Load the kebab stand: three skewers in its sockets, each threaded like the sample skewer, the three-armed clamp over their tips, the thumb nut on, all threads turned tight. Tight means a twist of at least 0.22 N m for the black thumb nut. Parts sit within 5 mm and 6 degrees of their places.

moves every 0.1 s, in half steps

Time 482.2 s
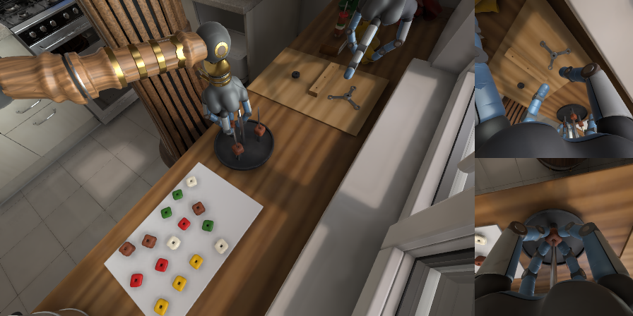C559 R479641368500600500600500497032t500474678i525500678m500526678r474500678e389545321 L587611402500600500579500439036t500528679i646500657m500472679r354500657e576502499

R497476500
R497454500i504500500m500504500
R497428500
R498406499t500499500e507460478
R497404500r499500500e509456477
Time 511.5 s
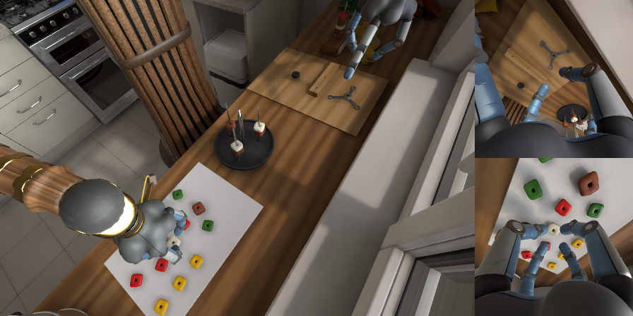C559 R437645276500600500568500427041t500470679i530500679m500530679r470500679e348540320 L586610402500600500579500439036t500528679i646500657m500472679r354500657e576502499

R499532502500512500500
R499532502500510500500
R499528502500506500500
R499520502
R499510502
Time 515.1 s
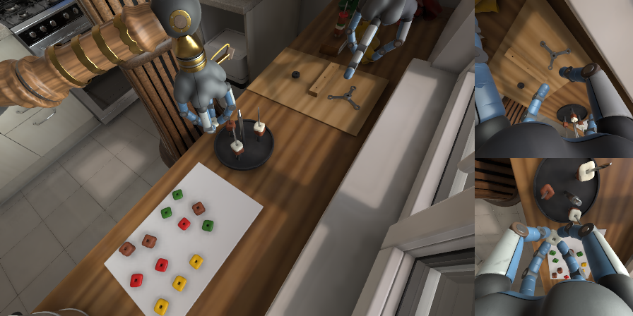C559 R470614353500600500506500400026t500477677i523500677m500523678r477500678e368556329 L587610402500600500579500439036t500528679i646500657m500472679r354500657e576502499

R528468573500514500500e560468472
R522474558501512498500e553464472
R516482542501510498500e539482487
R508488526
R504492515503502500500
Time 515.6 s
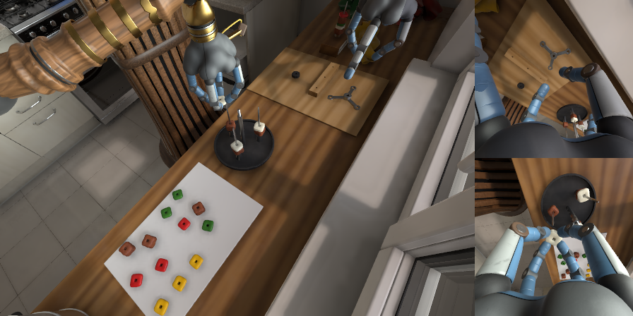C559 R476609365500600499497499400026t500477677i523500677m500523678r477500678e380551325 L587611402500600500579500439036t500528679i646500657m500472679r354500657e576502499

R500496507
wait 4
R497498500
hold
Rt500505498i492499496m501491495
hold
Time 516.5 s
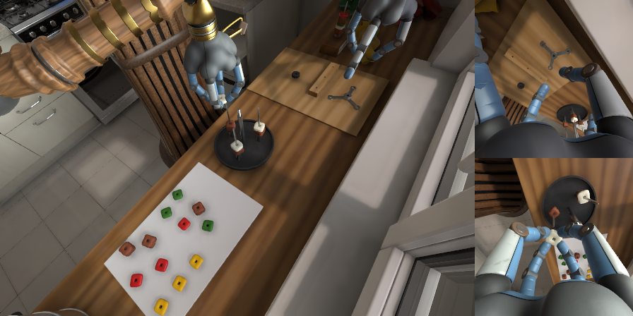C559 R476608365500600500497500400026t500477677i523500677m500523678r477500678e381551325 L587611402500600500579500439036t500528679i646500657m500472679r354500657e576502499

hold
hold
hold
R496500499
hold
hold
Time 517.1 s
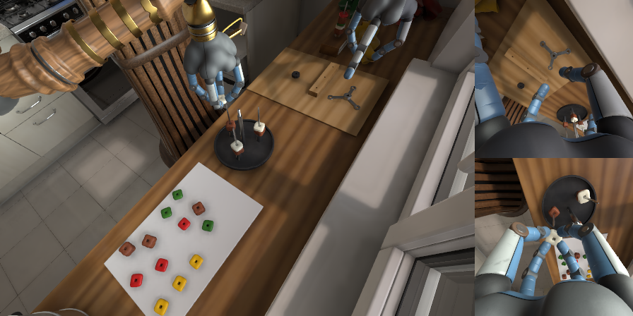C559 R476609365500600500497500400026t500476678i523499677m500522677r477500677e380552325 L587611402500600500579500439036t500528679i646500657m500472679r354500657e576502499

hold
R499500502
R501502506
R504504508
R504504508
R505504506t500506497m500492496
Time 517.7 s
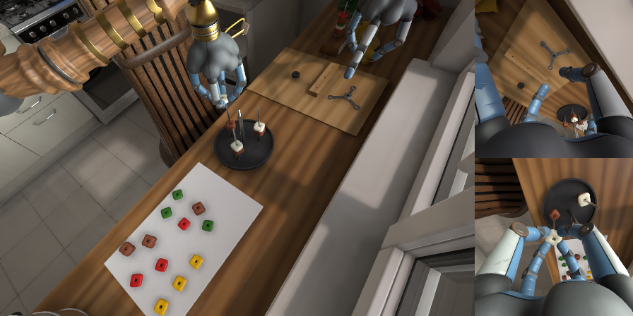C559 R477610367500600500497500400026t500476678i523499677m500522677r477500677e382552326 L587611402500600500579500439036t500528679i646500657m500472679r354500657e576502499

R504506505
R502506504
R502508504
R500508503
R498508503
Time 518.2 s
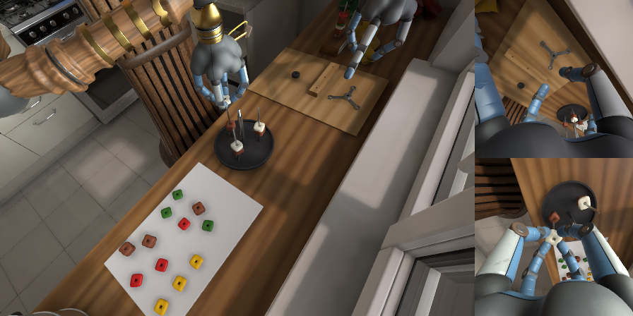C559 R478612368500600500497500400026t500477678i523499677m500522677r477500677e383553327 L587611402500600500579500439036t500528679i646500657m500472679r354500657e576502499

R496510502
R497510500
R497506500
R497502500
hold
hold
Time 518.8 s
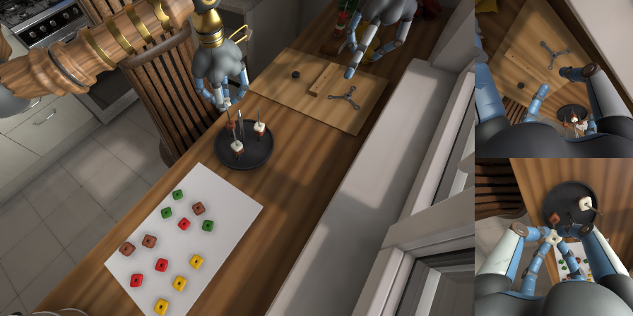C559 R478614368500600500497500400026t500477678i523499677m500522677r477500677e383554327 L587611402500600500579500439036t500528679i646500657m500472679r354500657e576502499

R497518500e503500500
R497540500t500507497m500493497r508500496e499506504
R497560500e496516512
R499570502e495520516
R497568500e497518518
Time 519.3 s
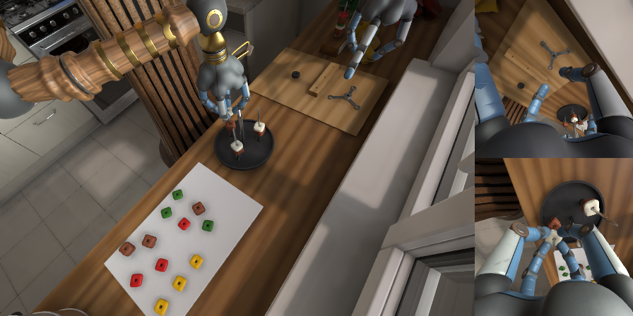C559 R479627368499600500497500400026t500477678i523499677m500523678r477500677e382557329 L587611402500600500579500439036t500528679i646500657m500472679r354500657e576502499

R497556500e497516515
R497540500e499512509
R497526500
R496512499498500499500
hold
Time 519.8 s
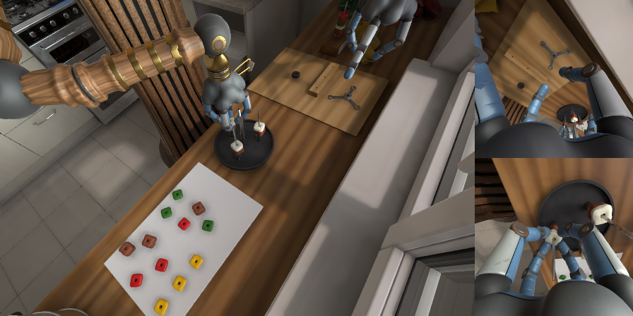C559 R479637368500600500497500400026t500477678i523499677m500523678r477500677e381560332 L587611402500600500579500439036t500528679i646500657m500472679r354500657e576502499

hold
hold
R499500502t500506497i493500497
Rt500503499i497500499m500497499r504500499
Rt500499500i501500500m500501500r499500500
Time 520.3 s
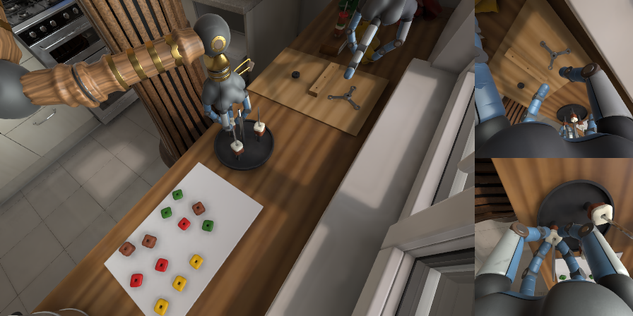C559 R479637368500600500497500400026t500477678i524500678m500523678r477500678e381560332 L587611402500600500579500439036t500528679i646500657m500472679r354500657e576502499

hold
R497498500t500498500i501500500m500501500r498500500
R497492500t500498500i502500500m500502500r498500500
R497474500t500496500i504500500m500504500r496500500
R496452499r497500500
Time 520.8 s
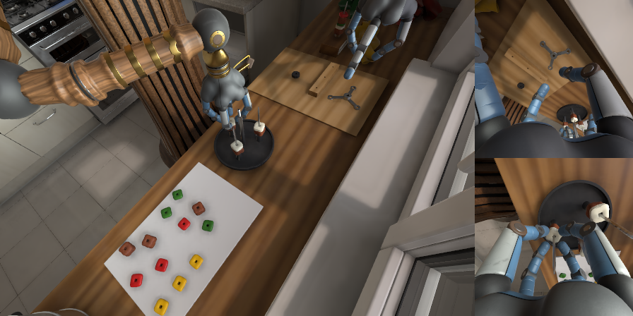C559 R479633368500600500497500400035t500472678i527500678m500527678r473500678e381560332 L587611402500600500579500439036t500528679i646500657m500472679r354500657e576502499

R498426499t500497500m500504500r497500500e509476481
R498410499i502500501m500503501r498500501e515470476
R496412499500498500500t500498501i502500501r498500501e515472479
R494426495502494501500e510474480
R483452483502492501500r499500500e494476481
